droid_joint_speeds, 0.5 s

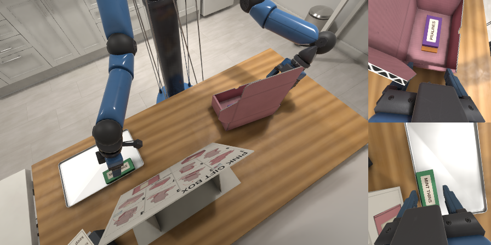R joints 29 23 67 -18 -80 62, 513 -531 63, 0 -35 -94, -100 -1 0, 64. L joints 13 24 64 31 -101 -109, 548 205 85, -9 -54 -84, -99 16 0, 80. Torso joints 785. Base. Camera 811 -344 692, -45 19 -87, 49 87 -6

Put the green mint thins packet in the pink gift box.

[0.01, 0.03, -0.21, -0.01, 0.18, 0.05, 0.32, 0.00, 0.00, 0.00, 0.00, 0.00, 0.00, 0.15, 0.000, 0.000, 0.000, 0.000]
